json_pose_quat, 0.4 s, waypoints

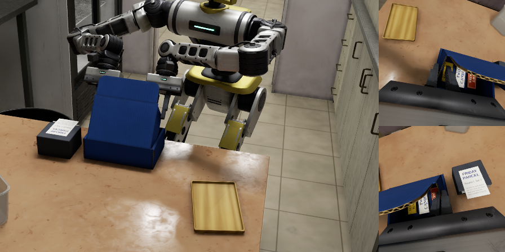R 501 -168 789, 64 17 -75, 24 -97 -2, 2. L 445 19 794, 64 19 -74, 30 -95 2, 18. Base. Camera 1663 689 1518, -80 -37 -48, -45 89 6
{"right": {"position": [0.501, -0.168, 0.789], "rotation": [0.052, -0.929, -0.110, -0.351], "gripper": 0.002}, "left": {"position": [0.445, 0.019, 0.794], "rotation": [0.046, -0.922, -0.145, -0.356], "gripper": 0.018}, "base": [0.000, 0.000, 0.000]}

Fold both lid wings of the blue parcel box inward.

{"right": {"position": [0.502, -0.168, 0.789], "rotation": [0.050, -0.928, -0.109, -0.352], "gripper": 0.000}, "left": {"position": [0.414, 0.045, 0.824], "rotation": [0.017, -0.927, -0.158, -0.339]}}
